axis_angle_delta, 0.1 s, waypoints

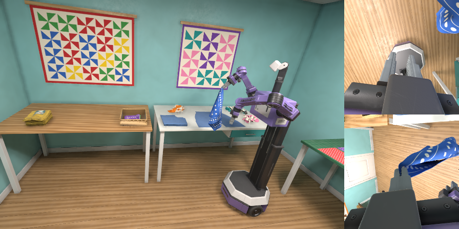R 488 -147 543, 64 -10 -76, -76 -25 -60, 2. L 409 -7 242, 16 -7 -98, -42 -91 0, 24. Base. Camera 1251 1301 881, -18 -90 -39, -98 16 9

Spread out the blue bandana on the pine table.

right position: 0.1 0.1 0.0; rotation: -0.30 0.89 -0.35 0.5; gripper: 0.0
left position: 0.1 0.1 0.0; rotation: -0.16 0.33 0.93 0.5
base: 7.7 0.1 0.8
